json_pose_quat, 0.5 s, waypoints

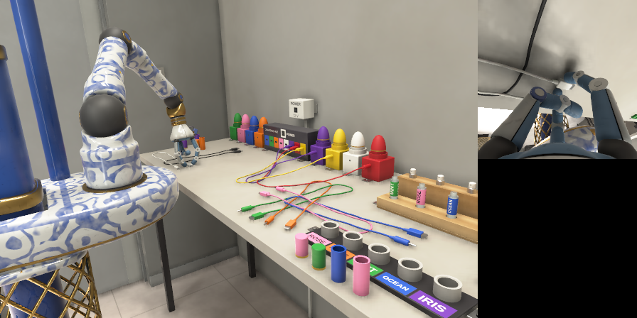R 385 334 13, 2 -25 -97, 3 -97 26, 30, tips 0 28 103, 18 10 146, -18 11 146. Base. Camera -71 -895 360, 47 84 -26, 86 -50 -7
{"arm": {"position": [0.385, 0.334, 0.013], "rotation": [0.129, 0.992, 0.017, 0.008], "gripper": 0.030, "thumb": [0.000, 0.028, 0.103], "index": [0.018, 0.010, 0.146], "middle": [-0.018, 0.011, 0.146]}, "base": [0.000, 0.000, 0.000]}

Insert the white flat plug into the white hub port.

{"arm": {"position": [0.386, 0.333, 0.014], "rotation": [0.129, 0.992, 0.004, 0.006], "gripper": 0.031, "middle": [-0.021, 0.009, 0.148]}}
